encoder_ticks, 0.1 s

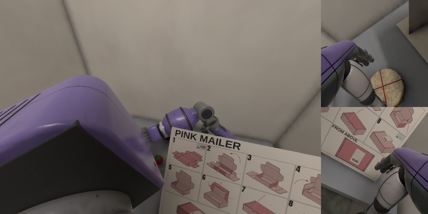R joints 57 48 -25 139 59 -87 14, 398 -125 117, -2 -1 -100, 71 71 -2, 96, tips 15 -12 123, 21 104 125, 4 107 125, -13 107 122. L joints 52 41 -7 102 60 -78 -20, 535 271 56, 3 -2 -100, -81 59 -3, 96, tips 15 12 123, 21 -106 124, 4 -106 125, -12 -107 122. Torso joints 372. Base. Head 66 31. Camera 140 82 494, 35 78 -52, 91 -41 0
2692,2594,1762,3631,2721,1059,2213,96,15,-12,123,21,104,125,4,107,125,-13,107,122,2634,2519,1970,3211,2731,1156,1824,96,15,12,123,21,-106,124,4,-106,125,-12,-107,122,372,0,0,2048,2797,2405

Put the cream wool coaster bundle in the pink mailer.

2692,2594,1762,3631,2722,1059,2213,96,15,-12,124,21,105,125,4,107,125,-13,107,122,2608,2508,1965,3190,2719,1194,1798,96,15,12,123,21,-106,125,4,-107,125,-12,-107,122,372,0,0,2048,2797,2405
